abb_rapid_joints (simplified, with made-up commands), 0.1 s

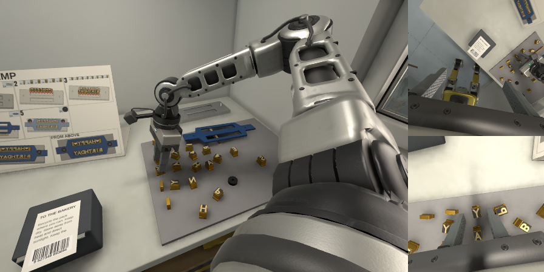R joints -47 114 32 109 -70 56 145, 418 -313 914, 12 23 -97, 89 -45 0, 42. L joints 150 -12 -130 44 -16 106 -135, 402 -42 1276, 0 0 -100, 0 -100 0, 110. Torso joints 388. Base. Head -55 35. Camera 91 -72 1278, 47 -67 -58, -82 -58 0
T_ROB_R: MoveAbsJ [-46.8,114.0,31.5,109.2,-70.5,55.6,145.2], v10, fine, tool0;
T_ROB_R: g_MoveTo 42.1;
T_ROB_L: MoveAbsJ [150.1,-12.2,-130.3,44.4,-15.8,106.4,-135.5], v10, fine, tool0;
T_ROB_L: g_MoveTo 110.0;
Set_torso [388.1];
Set_base [0.0,0.0,0.0];
Set_head [-54.6,35.2];

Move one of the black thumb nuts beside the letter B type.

T_ROB_R: MoveAbsJ [-41.9,109.8,29.1,112.1,-73.0,59.3,145.7], v200, fine, tool0;
T_ROB_R: g_MoveTo 45.5;
Set_base [-0.1,0.1,0.0];
